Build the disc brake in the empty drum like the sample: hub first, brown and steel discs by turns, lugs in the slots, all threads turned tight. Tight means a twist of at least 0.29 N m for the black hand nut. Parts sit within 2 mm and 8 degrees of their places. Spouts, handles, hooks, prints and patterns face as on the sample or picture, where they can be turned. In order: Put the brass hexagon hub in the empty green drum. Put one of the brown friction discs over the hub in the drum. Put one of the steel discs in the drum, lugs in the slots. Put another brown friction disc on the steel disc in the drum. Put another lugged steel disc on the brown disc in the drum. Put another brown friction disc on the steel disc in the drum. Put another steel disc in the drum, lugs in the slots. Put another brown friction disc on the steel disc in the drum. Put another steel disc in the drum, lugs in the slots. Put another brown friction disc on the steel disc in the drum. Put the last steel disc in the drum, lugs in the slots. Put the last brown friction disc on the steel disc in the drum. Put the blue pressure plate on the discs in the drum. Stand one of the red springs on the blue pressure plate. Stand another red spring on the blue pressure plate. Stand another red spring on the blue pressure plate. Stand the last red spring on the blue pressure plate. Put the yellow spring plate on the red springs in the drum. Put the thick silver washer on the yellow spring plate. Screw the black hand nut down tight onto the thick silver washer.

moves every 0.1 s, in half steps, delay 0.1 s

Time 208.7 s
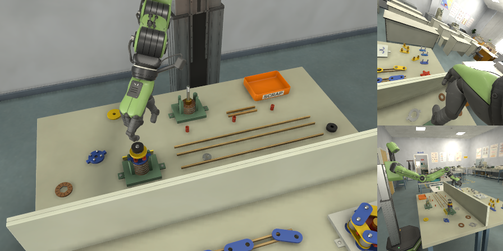C546 R470664402509599495449500414037t515511613i515582614m507544574r490540566e473636496

R500514500e500516500
R500524500e500528500
R500534500e500538500
R500540500e500542500
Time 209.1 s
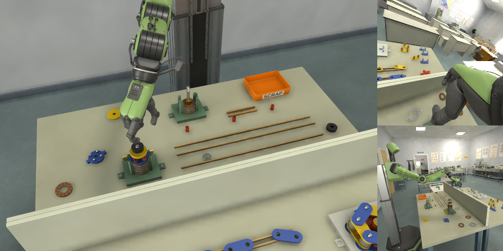C546 R470667402509599495449500414037t515511613i515582614m507544574r490540566e473639496

R500550502e500548502
R500558500e500552504
R502556500e500550502
R502548500e500548502
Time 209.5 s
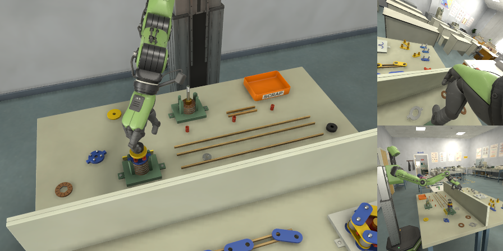C546 R470677402509599495449500414037t515511613i515582614m507544574r490540566e473649497

R500546500e500548500
R500546500e500548500
R500546500e500548500
R500544500e500548500
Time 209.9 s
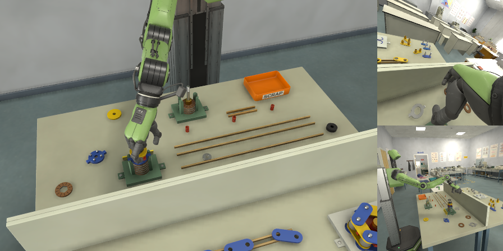C546 R470687402509599495449500414037t515511613i515582614m507544574r490540566e473659497

R500546500e500548500
R500550500e500550502
R500550500e500550502
R500548502e500550502
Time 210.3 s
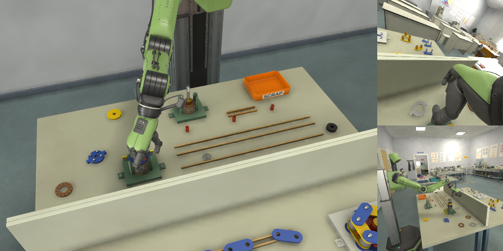C546 R470697401509599495449500414037t515511613i515582614m507544574r490540566e473669497

R500546500e500548500
R500548500e500548500
R500548500e500548500
R500546500e500548500
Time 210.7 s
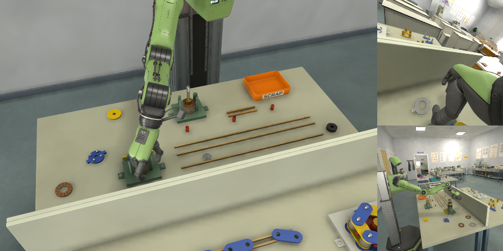C546 R470707401509599495449500414037t515511613i515582614m507544574r490540566e473679497

R500546500e500548500
R500548500e500548500
R502548502e500550502
R502544502e500548500
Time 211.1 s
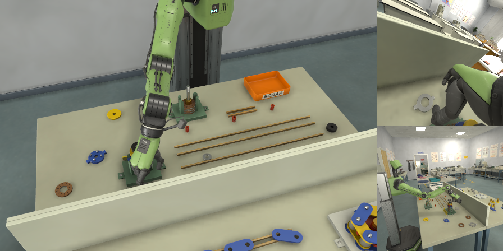C546 R470717401509599495449500414037t515511613i515582614m507544574r490540566e473688497

R500534500e500542498
R500524500e500532498
R500514500
hold
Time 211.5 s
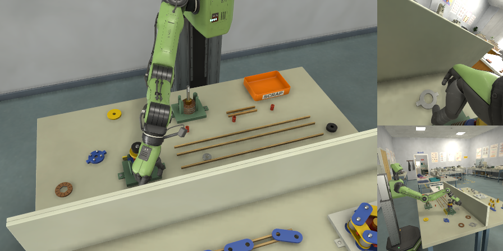C546 R470724402509599495449500414037t515511613i515582614m507544574r490540566e473697496

hold
hold
hold
hold
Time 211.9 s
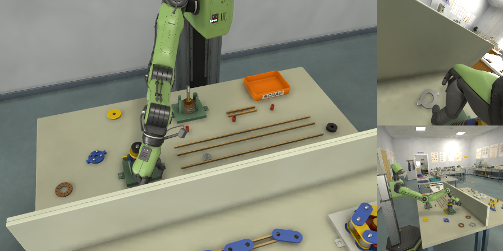C546 R470725402509599495449500414037t515511613i515582614m507544574r490540566e473697496

R500510500
R500520500
R500518500
hold
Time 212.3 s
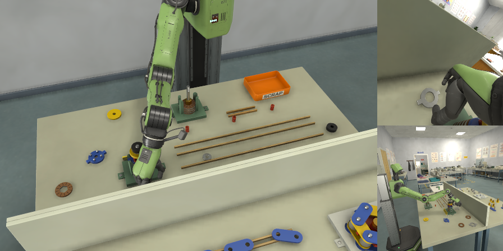C546 R470728402509599495449500414037t515511613i515582614m507544574r490540566e473698497

hold
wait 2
R508512495498498500500
R517526490498496498500
R519536490500494498500
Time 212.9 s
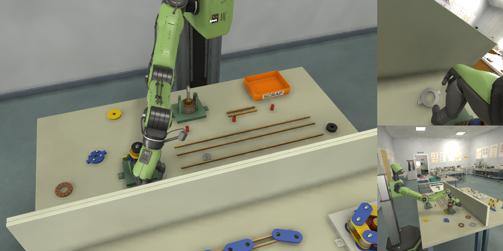C546 R470728401509599494449500414037t515511613i515582614m507544574r490540566e473699497

R515536490
R508530495
R502524500
hold
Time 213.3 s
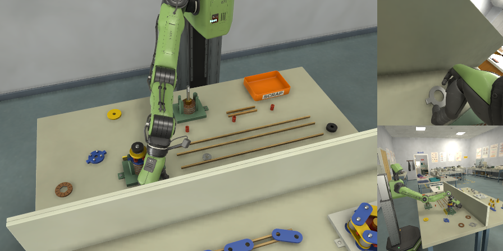C546 R473735399510599495452500412037t515511613i515582614m507544574r490540566e475699497

R500506500
hold
hold
R500506500t500504496i501496494
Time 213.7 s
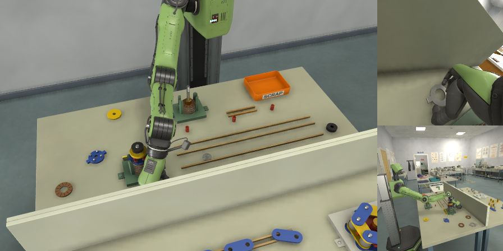C546 R473737399510599495452500412037t515511613i515582614m507544574r490540566e475700497

R500510500t501505494
R500512500t501505495i501496495
R500508500t500501499i500500499
Rt499501501i500497499
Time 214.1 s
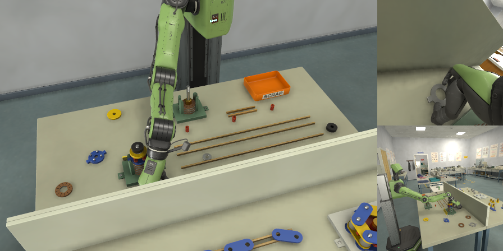C546 R473738399510599495452500412031t516515607i516579608m507544574r490540566e475700497

Rt499502501i501495499m500500497r500500497
hold
Rt500504500m500500497r500500497
R500498500m500500497r500500497
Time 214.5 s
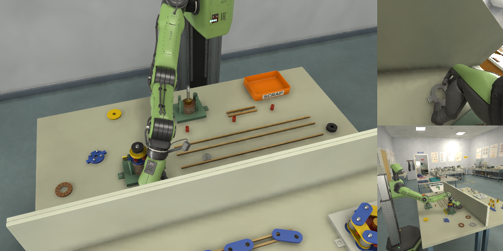C546 R473738399510599494452500412031t515515608i516578608m507544571r490540563e475700497

R500488500i500496499m500500497
R500470500m500500497r500500497
R502454502
R507436511498500500500i501495499m500500497r500501498
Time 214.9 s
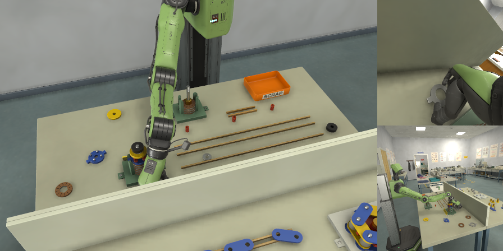C546 R473736399510599495452500413031t515515608i516578608m507544568r490540560e475699497

R514428525498502500500
R527440550496504500500
R537464575494504501500t501505499i500496499m500501498r500501498
R543486590
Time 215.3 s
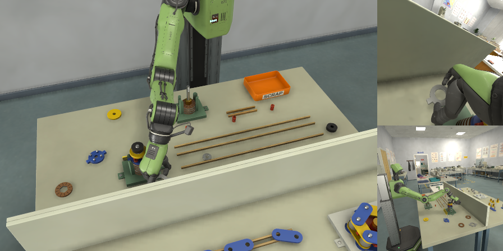C546 R476723404510599493450498413031t515515609i516577608m507544565r490541558e474702498

R541494592496502498500
R537498587498502498500
R530500577498502498500
R522500558
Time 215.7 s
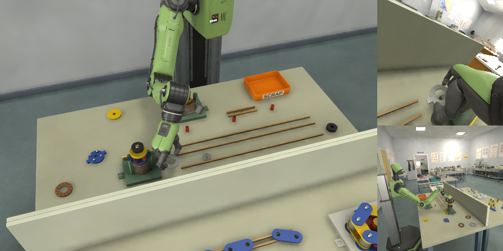C546 R484721422509599488449495414031t516515609i516577608m507545564r490542557e471715507

R514502539
R508502519
hold
hold
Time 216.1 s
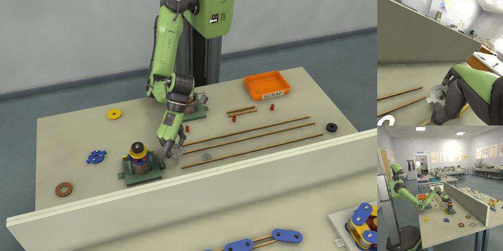C546 R487721431510599488448495415031t516515609i516577608m507545564r490542557e469720512

hold
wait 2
R502496500
R502484500e500486500
R500468500e500470500
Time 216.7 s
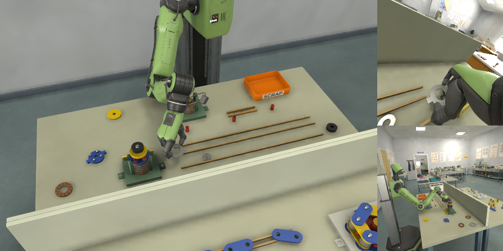C546 R487721431510599488448495415031t516515609i516577608m507545564r490542557e470720511

R500452500e500456498
R500444502e502452496
R500448502e502454498
R500454500e500456498
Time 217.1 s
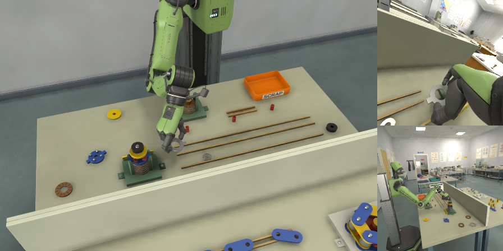C546 R487712431510599488448495415031t516515609i516577608m507545564r490542557e470712511

R500460500e500458500
R500458500e500458500
R502458500e500458502
R502456500e500456502
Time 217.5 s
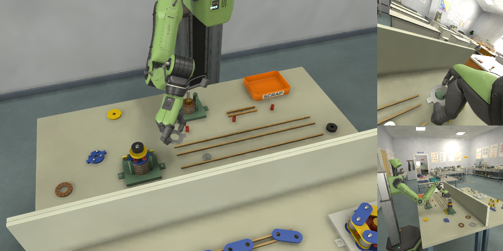C546 R487703431510599488448495415031t516515609i516577608m507545564r490542557e470703511

R500460500e498458504
R500472502e497466506
hold
hold
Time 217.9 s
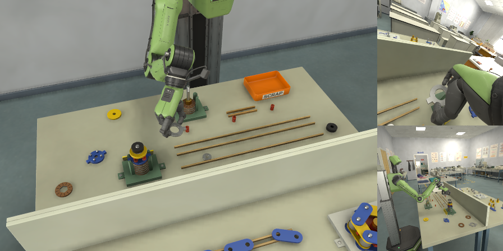C546 R487695431510599488448495415031t516515609i516577608m507545564r490542557e470695511

hold
hold
hold
B500500501
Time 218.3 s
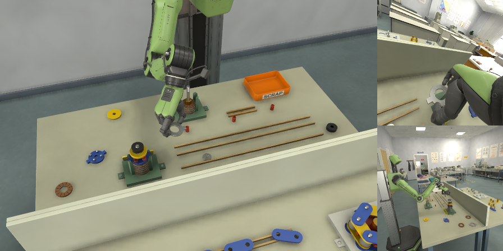C546 R487695431510599488448495415031t516515609i516577608m507545564r490542557e470694511

B500500506
B500500513
B500500515
hold
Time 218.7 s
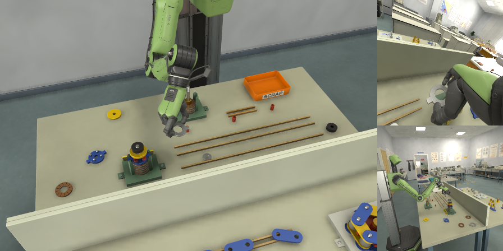C546 R491695431510599488450495413031t516515609i516577608m507545564r490542557e471694511

R500498500
hold
hold
hold
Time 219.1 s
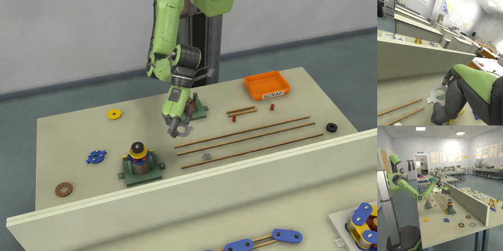C546 R492695430510599489451495413031t516515609i516577608m507545564r490542557e473694510

hold
R493514509502506500500
R484532520504512498500
R471552535504518498500
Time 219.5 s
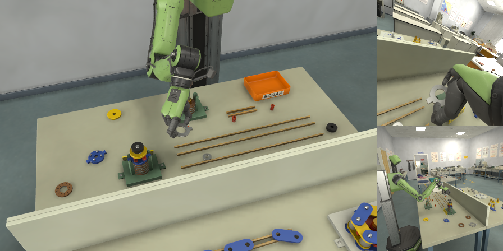C546 R491697432510599489449496414031t516515609i516577608m507545564r490542557e472695510

R464560544506524497500
R457568552506528497500
R455566557506528497500
R454566563506530499500
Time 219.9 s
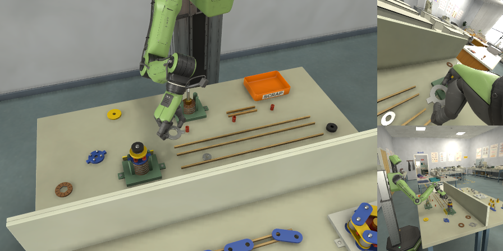C546 R484710441511599491435500424031t516515609i516577608m507545564r490542557e465700518

R452562565504530500500
R451560569504530502500t499505498r500501500
R451556571504528502500
R456548567502526504500
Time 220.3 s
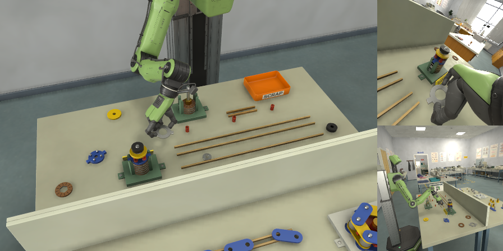C546 R474723454509599491420502440031t516515608i516578608m507545564r490543556e454705530

R462538560500522504500
R472526545500518502500
R481518530500512502500
R489508515
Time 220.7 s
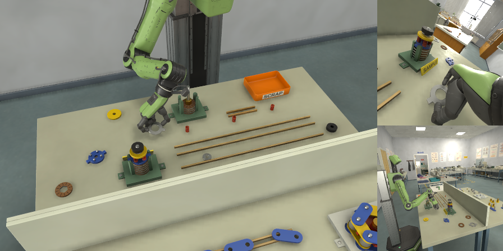C546 R467730465506599490412500452031t515516608i516578608m507545564r490543556e446706539

R497502506
R500500502502500500500
hold
hold
